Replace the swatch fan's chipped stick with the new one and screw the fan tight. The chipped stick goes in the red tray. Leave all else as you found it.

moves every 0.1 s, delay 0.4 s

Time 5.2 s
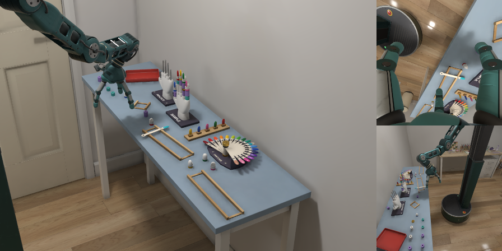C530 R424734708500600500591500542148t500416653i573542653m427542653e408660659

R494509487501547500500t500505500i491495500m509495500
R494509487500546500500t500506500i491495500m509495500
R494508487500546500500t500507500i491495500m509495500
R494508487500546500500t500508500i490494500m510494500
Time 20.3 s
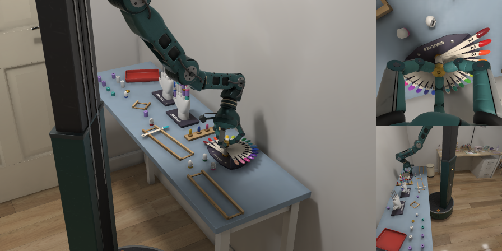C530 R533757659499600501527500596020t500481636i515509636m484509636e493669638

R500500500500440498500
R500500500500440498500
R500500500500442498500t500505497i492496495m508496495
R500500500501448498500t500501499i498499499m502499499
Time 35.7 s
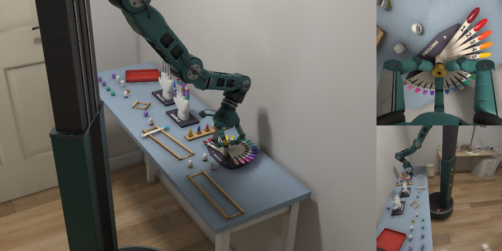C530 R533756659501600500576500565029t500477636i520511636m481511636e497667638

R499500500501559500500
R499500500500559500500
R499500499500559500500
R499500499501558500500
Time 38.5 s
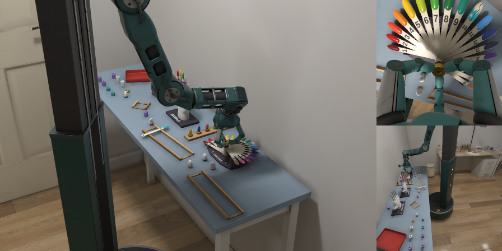C530 R533756659500600500554500416020t500481635i516509636m484509636e484678621

R499498501499440500500
R499498500499441500500
R499498500499440499500
R499498500499440499500
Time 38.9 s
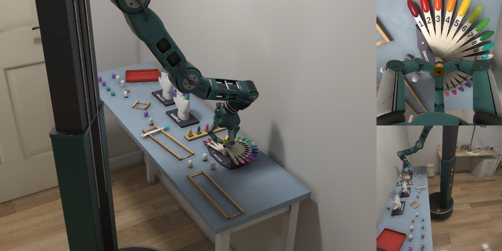C530 R533756659500600501599500488020t500481635i516509636m484509636e496671630

R499498500499440499500
R499498500499440499500
R500500500499440498500
R500500500500440498500
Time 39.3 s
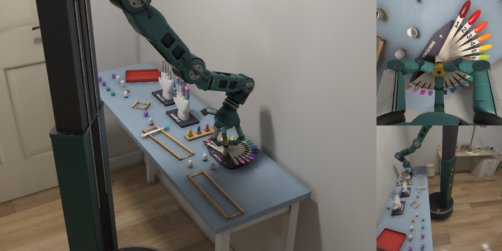C530 R533756659499600501572500569020t500481635i516509636m484509636e497668637

R500500499500440499500
R500500500500440499500
R500499500500440498500
R500499499501440498500
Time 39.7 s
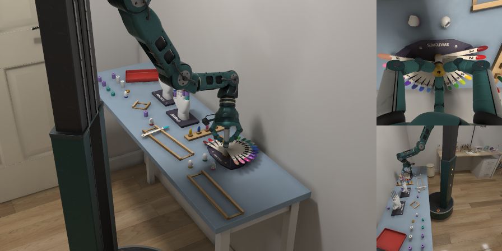C530 R533755659499600501492499600020t500481635i516509636m484509636e486674636

R501499499501442498500
R501499500501449498500
R501499500501455498500
R501499500501467498500
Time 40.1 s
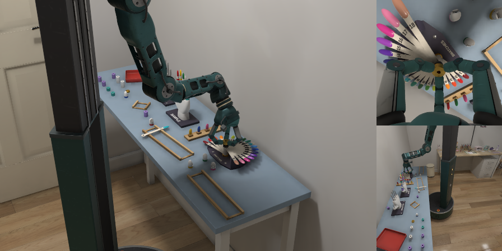C530 R532755659498600500418498557020t500481635i515509636m484509636e473680625

R501499500501484498500
hold
Rt500505497i492496494m508496495
R500500500500500500500m508496495
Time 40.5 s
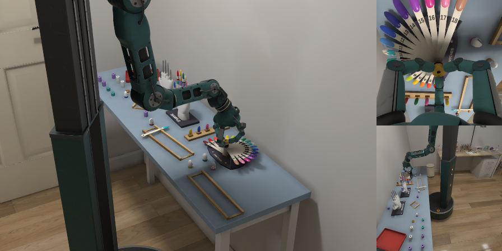C530 R532755659499600499401498483020t500481635i515509636m484509636e465682617

Rm508496495
Rm508496495
R500497500
R500494500
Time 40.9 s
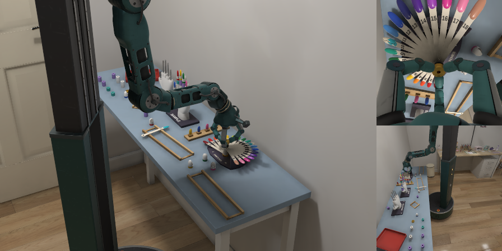C530 R533755659500600500405500470020t500481635i515509636m484509636e464683615

R500490500
R500488500
R503489493500505500500
R507493480500515500500
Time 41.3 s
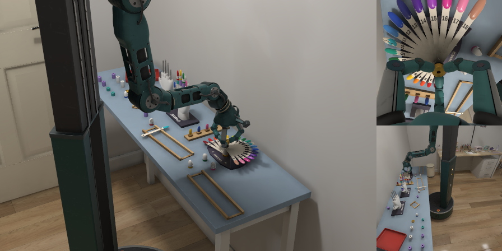C530 R533755659500600500405500470020t500481635i516509636m484509636e464683615

R511496466500526500500
R516498454500535500500
R519499447500540500500i491495494m509496495
R520500444499543500500t500507497i490495493m510495494
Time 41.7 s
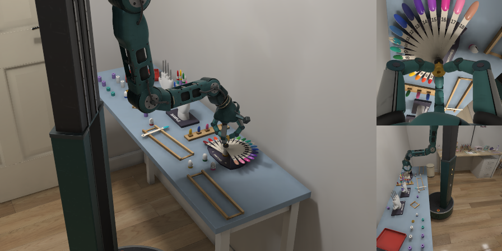C530 R533751659500600500405500470020t500481635i516509636m484509636e463683615

R519501445499543500500t500508496i489494492m511494493
R519503446499542500500t500508495i488494491m512494492
R516513455499535500500m512494492
R511528470499523500500m512494492
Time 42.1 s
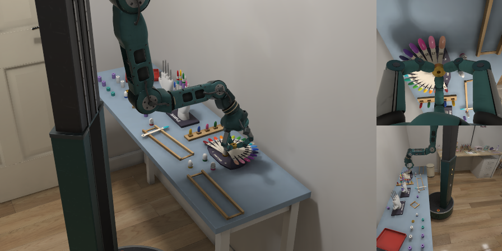C530 R540749640500600501402500520020t500481635i516509636m484509636e464683614

R505537485499512500500
R502536495499504500500
R500530499
R499521500
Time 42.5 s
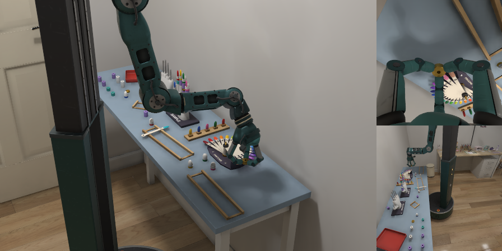C530 R547750619500600501427500568020t500481635i515509636m484509636e473681614

R499514500
R500508500t500506496i490495492m510495493
R500504500t500503498i495497497m505497497
Rt500500501i500500501m500500501
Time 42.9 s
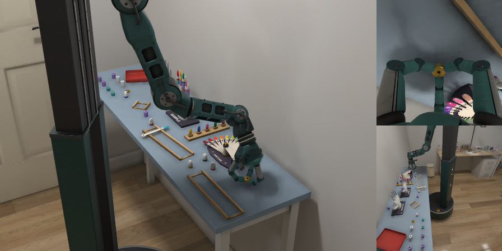C530 R549767613500600500439500579020t500481635i516509636m484509636e481679615

Rt500499500m499500500
Rt500498500i501501500m498501500
Rt500498500i502501500m498501500
Rt500497500i503502500m497501500
